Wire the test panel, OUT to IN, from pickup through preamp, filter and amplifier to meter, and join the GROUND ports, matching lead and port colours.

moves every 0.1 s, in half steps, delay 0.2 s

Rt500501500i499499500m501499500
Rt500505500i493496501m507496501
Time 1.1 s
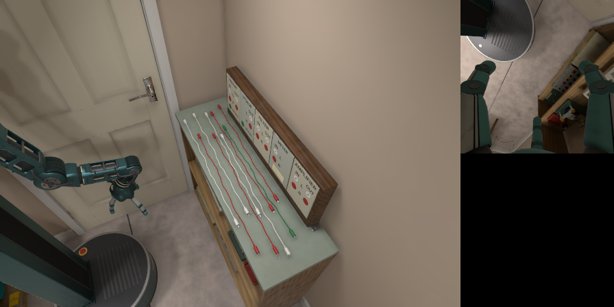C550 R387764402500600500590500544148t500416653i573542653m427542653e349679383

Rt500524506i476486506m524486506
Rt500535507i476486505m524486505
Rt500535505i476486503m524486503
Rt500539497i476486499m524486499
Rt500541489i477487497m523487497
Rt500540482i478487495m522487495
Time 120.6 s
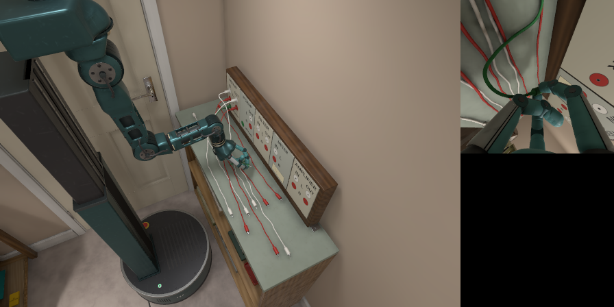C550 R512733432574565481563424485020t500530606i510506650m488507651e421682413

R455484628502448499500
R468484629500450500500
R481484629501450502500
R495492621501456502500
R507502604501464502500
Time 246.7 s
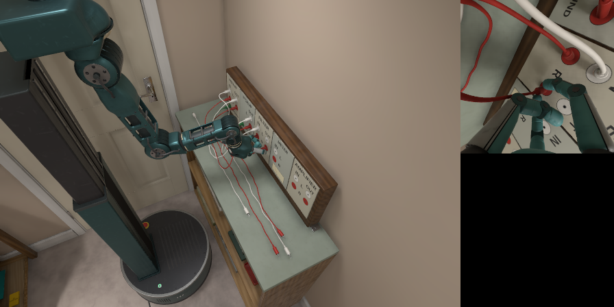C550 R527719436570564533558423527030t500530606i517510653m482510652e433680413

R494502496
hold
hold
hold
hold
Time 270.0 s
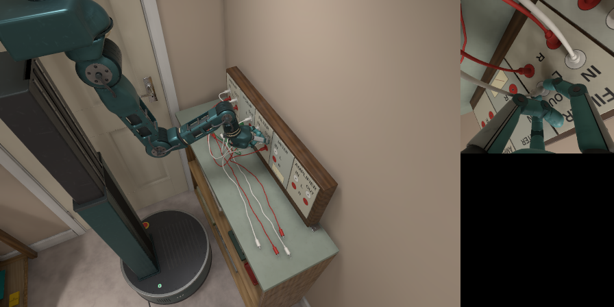C550 R531707438577558526547421538030t500530605i518510652m482510653e434680415

R497500499
R487500495499502503500
R477500488496504506500
R472500486497506508500
R475500487497504508500
R483500492498502505500
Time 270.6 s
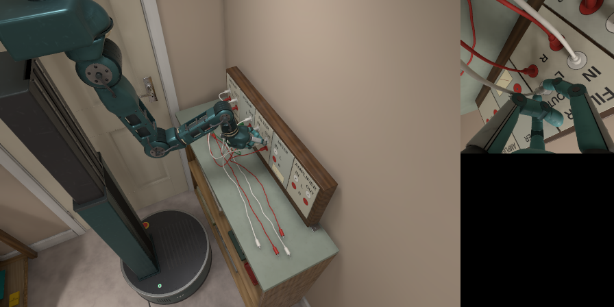C550 R528707436576561523550423539030t500530606i517510652m482510653e433680415

R494500496499502503500
hold
hold
hold
hold
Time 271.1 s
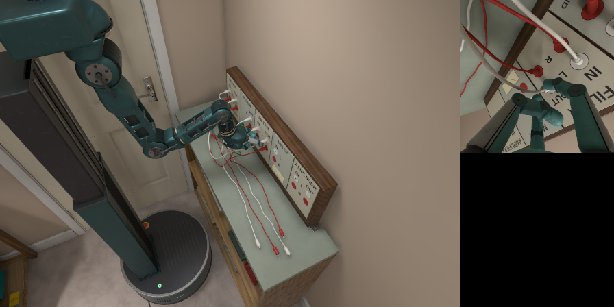C550 R525707435574563521553425538030t500530606i517510652m482510653e431680415

Ri488493498m513492497
hold
Ri489494498
Ri492496498m509495497
Ri488493495m513493494
Ri485491492m515491492
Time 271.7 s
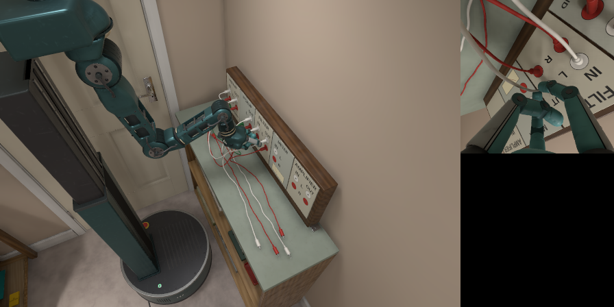C550 R525707435574563521553425538016t500530606i509505652m491505652e431680415

Ri483490490m517490490
Rt500500499i481489487m519489487
Ri480489486m520489486
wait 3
R508500503
R513498505
R517496508
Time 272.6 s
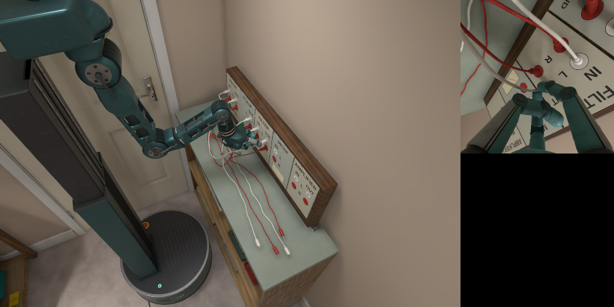C550 R525707435574564521553425538015t500530605i508505653m492505653e432680415

R523496512t500500501i493496495m507496495
R528498514i490494492m510494492
R530498513t500500499i487493490m513493490
R526498510i484491488m517490488
Ri483490489
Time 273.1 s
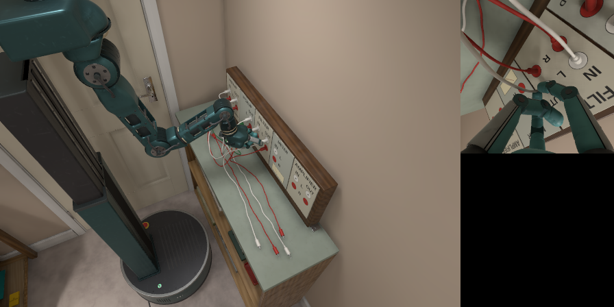C550 R527707436574564521554425538016t500530606i508505650m492505650e434679416

R518498505i485491492m515491492
R510498502
R504500500
R502502499
hold
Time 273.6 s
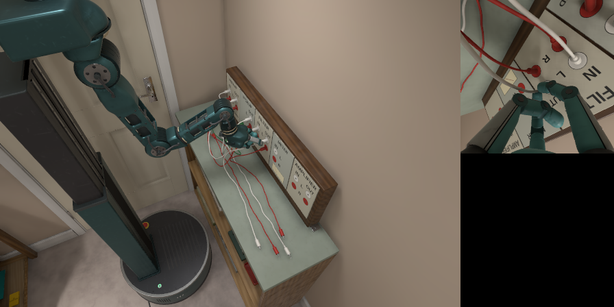C550 R526706435574564521554425538016t500530605i508505651m492505651e434680415

R504500500t500500502i492496498m508496498
Ri489494496m511493496
Rt500499500i485491493m515491493
Ri496498496m504498496
Rt500500499i502501498m497501498
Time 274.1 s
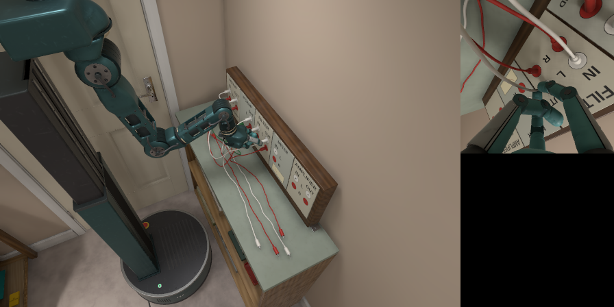C550 R526706435574563521553425538015t500529606i508505653m492505653e433680415

Ri510506499m490506499
Ri510506499m490506499
Rt500500501i510506500m492505500
Ri501501501m500500501
Rt500500501i497498501m503498501
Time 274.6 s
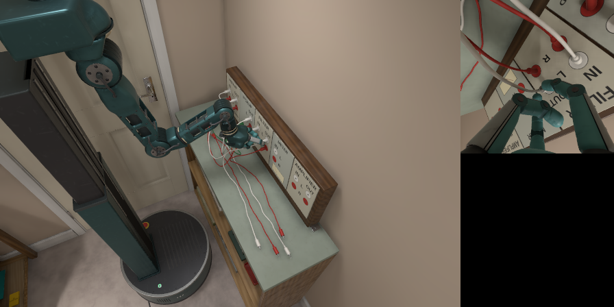C550 R527707435574563521553425538028t500529605i517510651m483510651e433680415

Ri495497501
Rm503498500
hold
hold
hold
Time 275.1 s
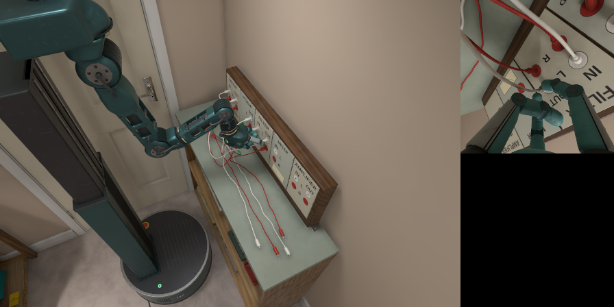C550 R527706435574563521553425538025t500530606i515508652m486508652e433680415

R488484497
R478470490500502500500
R475464469501512497500
R482470445505526496500
R496488423506540499500
R514508410507550501500
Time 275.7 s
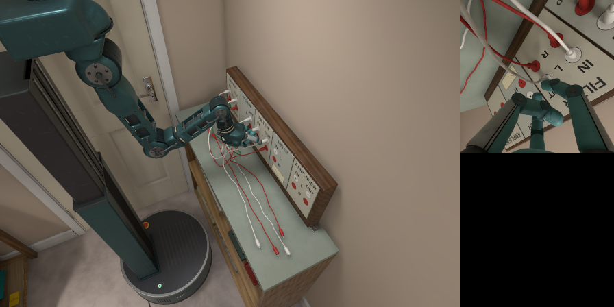C550 R523702433575563519554424536024t500529606i514508652m486508652e431680415

R531520407506556504500
R536524409506558504500
R539526410505558502500
R537528411506556499500
R537528411506556499500
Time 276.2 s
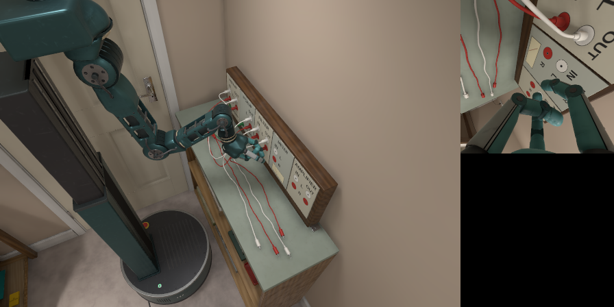C550 R528704407576564486564424502024t500529606i514508652m486508652e436679412

R534528410506556499500
R533526408505556498500
R533528408505556496500
R535528407505556496500
R534528410505554496500
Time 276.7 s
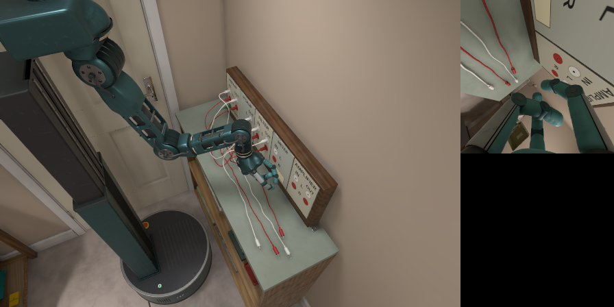C550 R536710386563564457557424470024t500530606i514508652m486508652e446676409

R529532419505548496500
R524540432503540497500
R515542456501526497500
R508536479502512499500
R500522496502504499500
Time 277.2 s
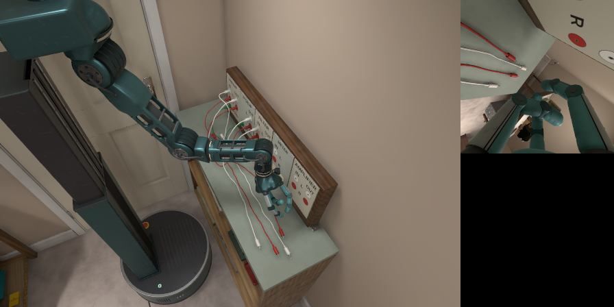C550 R544719363541564435535423446024t500530606i514508652m486508652e461668403

R500508500
hold
hold
hold
hold
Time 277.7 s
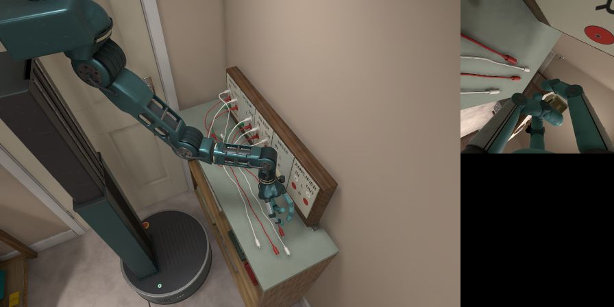C550 R544724360538564433531424444024t500529606i514508652m486508652e464666401

R498504501
R498516501e500518500
R498534501e500536500
R500548500e500546500
R503556501e503544501
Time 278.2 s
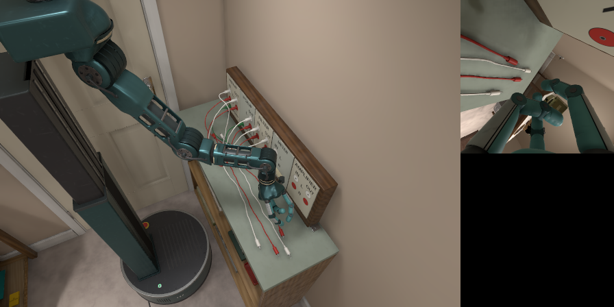C550 R544728360538565434532424444024t500529606i514508652m486508652e464669401

R502552499e502544499
R500546500e500544500
R500540500e500544500
R498534501e498544501
R500518500e498534501
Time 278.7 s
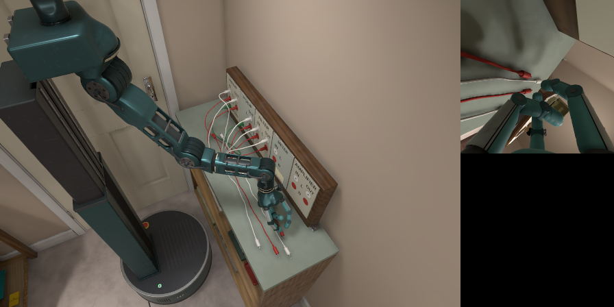C550 R545740360538565433532424444024t500530606i514508652m486508652e464678401

R500506500
hold
hold
hold
R498518501500502500500
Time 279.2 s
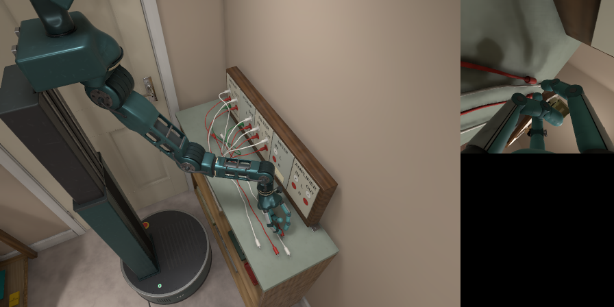C550 R544743360538565434532424444024t500530606i514508652m486508652e464685401

R496534502501504502500
R495536502501504502500
R498526501
R497522499
R496522500i498499500
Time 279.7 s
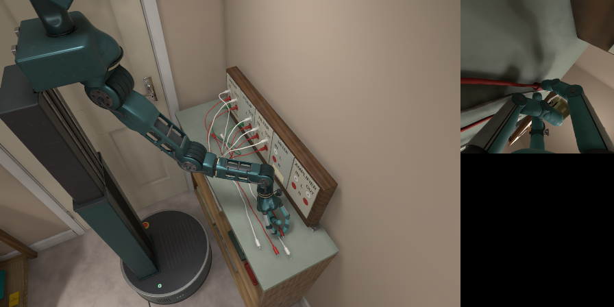C550 R544748360536565433531424443024t500529606i515508653m486508652e465684401

R496520500
hold
Ri498499499
Ri497498499
Ri497498498
Rm489506501
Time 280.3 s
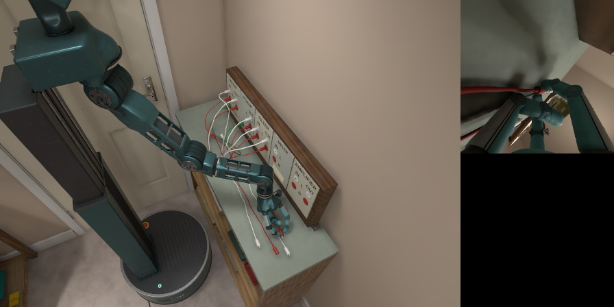C550 R544749360537564432530423444025t500530606i514508653m486508652e466683401

Ri496498498
Ri496498498
hold
Ri495497499
Ri494497500
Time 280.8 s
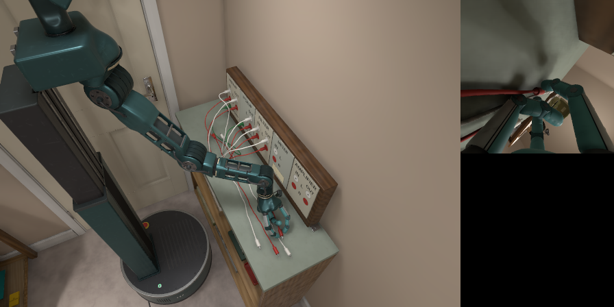C550 R544750360537564432529423443033t500530606i514508652m476514652e466683401

Ri494496501
Ri494496501
hold
Ri495497499
Ri497498497
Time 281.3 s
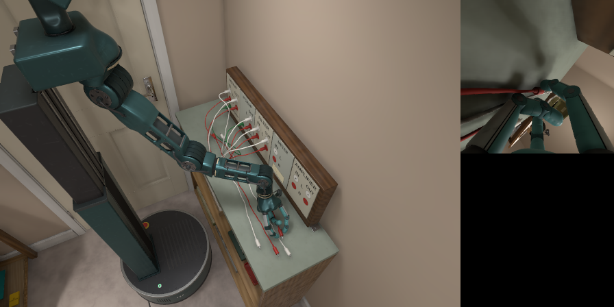C550 R544749361538563432529423443032t500530606i513507654m475514653e465684401

Ri499499496
Ri501501497
R493514499i500500496
R494498501i498499498
R496486502i495497500
R500484500i494496502
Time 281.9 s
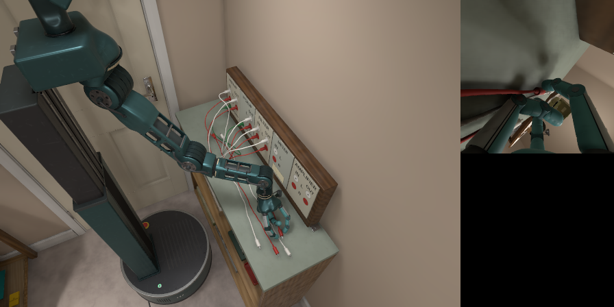C550 R544750360537564433529423443035t500529606i517510651m475514653e465684401

Ri499499502
Ri501501501
hold
hold
hold
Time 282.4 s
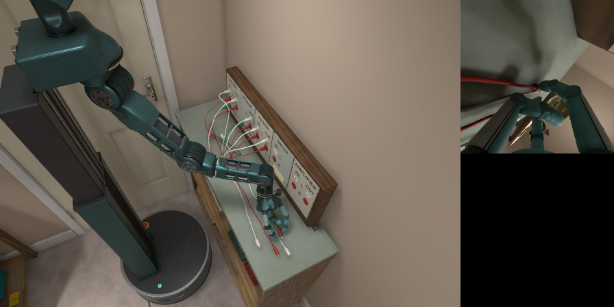C550 R544748360536565433531424443032t500530606i512507652m475514653e465684401

hold
Rm511494500
hold
hold
hold
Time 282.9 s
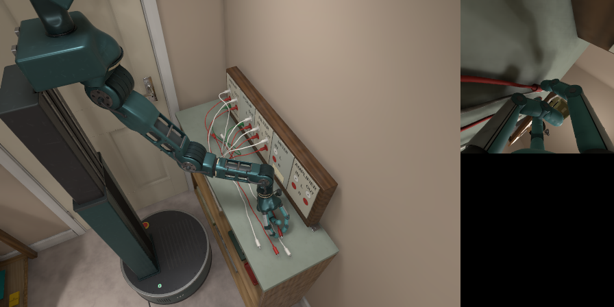C550 R544748360536565433531424443031t500530606i513508652m477513653e465684401

hold
hold
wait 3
R499508503
R499516503
R497520503
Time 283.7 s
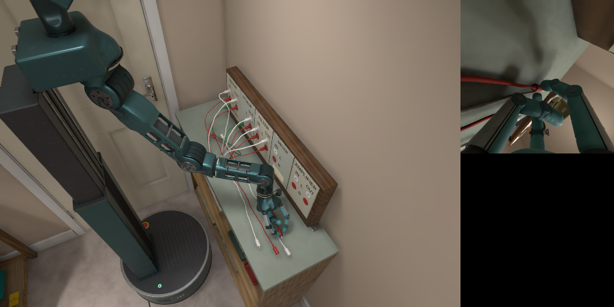C550 R544748360536565433531424443024t500530606i513508652m486508653e465684401

R497520503m501499500
R496520502m503498500
Rm505497500
Rm503498499
Rm502499499
